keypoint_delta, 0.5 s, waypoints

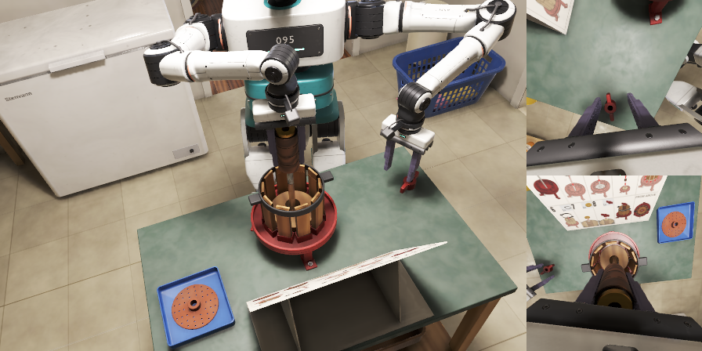R -18 728 709, 0 100 0, -100 0 -4, 50. L 292 942 834, -2 100 -2, -73 0 68, 62. Base. Camera 1035, -8 74 67, 99 11 0

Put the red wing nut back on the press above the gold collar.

R501500500490500500508500500 L539530516501500498511499510 B500500500
